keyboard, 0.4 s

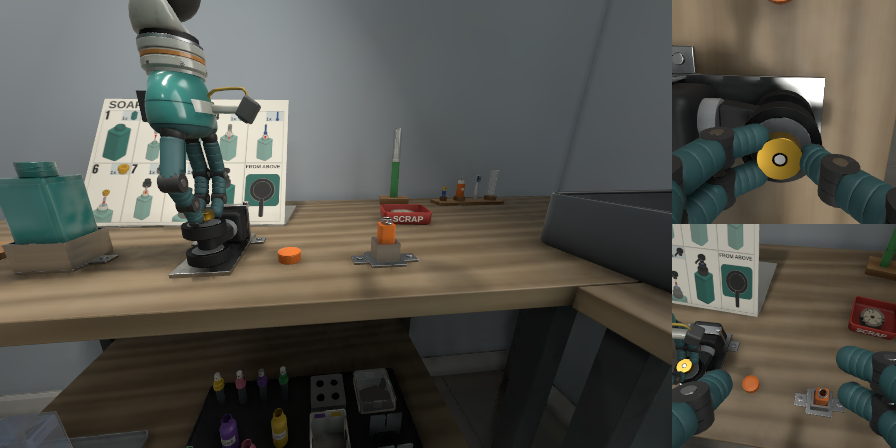R 34 -150 234, -22 65 72, 96 0 29, 60, tips 0 -39 145, 12 38 146, -12 39 146. L -171 69 295, 0 100 2, 8 2 -100, 16, tips 0 17 145, 12 -17 146, -12 -16 146. Base. Head 24 17. Camera 147, 0 29 96, 100 0 0

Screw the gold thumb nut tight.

L> a2 e46 j1 x15
